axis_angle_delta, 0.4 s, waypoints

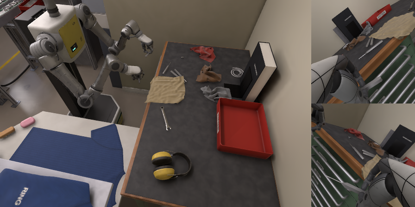R 592 -93 940, 12 15 -98, 92 36 17, 0, tips 18 41 123, 19 62 123, 7 48 68, -11 47 60. L 597 196 949, 16 -3 -99, -96 24 -17, 0, tips 18 -40 122, 19 -62 124, 7 -49 68, -11 -46 61. Base. Camera 911 -971 1820, -14 61 -78, 98 21 -1

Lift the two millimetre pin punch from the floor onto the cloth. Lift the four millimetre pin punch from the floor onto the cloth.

right position: 3.6 1.8 5.3; rotation: 0.15 0.37 -0.92 20.1; thumb: -0.2 0.8 -0.4; index: 0.1 -0.7 -0.3; middle: 0.0 0.0 0.1; ring: 0.0 0.0 0.0
left position: 6.4 -3.5 5.4; rotation: 0.07 0.50 0.86 8.1; thumb: -0.3 -0.9 -0.4; index: 0.1 0.7 -0.3; middle: 0.0 0.0 0.0; ring: 0.0 0.0 0.0
base: 0.1 -0.1 0.0
